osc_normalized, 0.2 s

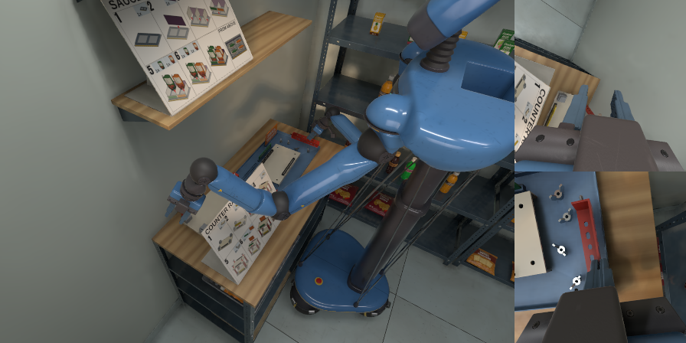R 462 -333 887, 43 2 -90, 3 -100 -1, 2. L 538 647 1216, 39 30 -87, 85 25 46, 38. Base. Camera 56 972 1984, 35 -59 -73, -85 -52 2

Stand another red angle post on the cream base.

[0.059, 0.142, 0.106, 0.098, -0.053, 0.211, 0.99, 0.164, -0.287, -0.057, -0.022, -0.024, -0.221, 0.01, 0.000, 0.000, 0.000]
